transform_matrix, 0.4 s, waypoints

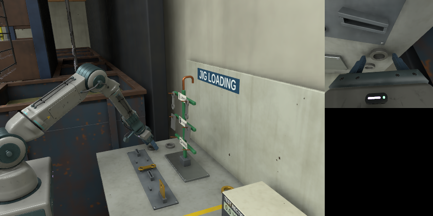R 668 321 22, 50 14 -85, -28 96 -1, 78. Base. Camera 274 -911 639, 34 89 -30, 93 -37 -5
matrix: -0.818 -0.279 0.503 0.668 -0.243 0.960 0.138 0.321 -0.522 -0.010 -0.853 0.022; gripper: 0.078
base: 0.000 0.000 0.000

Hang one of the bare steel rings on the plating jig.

matrix: -0.817 -0.280 0.504 0.671 -0.243 0.960 0.138 0.322 -0.523 -0.010 -0.852 0.017
